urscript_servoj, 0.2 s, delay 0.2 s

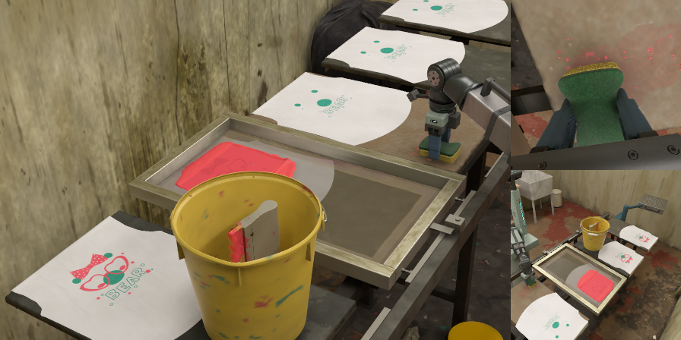R joints 24 104 64 72 -1 -104 156, 614 -251 19, 0 -1 -100, 0 -100 1, 51. Camera 1 1410 1091, 50 -68 -54, -83 -56 -6
servoj([0.4154, 1.8204, 0.064, 0.072, -0.0096, -1.8165, 2.7241])
rq_move(117)

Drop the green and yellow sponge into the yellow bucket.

servoj([0.4078, 1.8180, 0.063, 0.071, -0.0028, -1.8182, 2.7337])
rq_move(124)
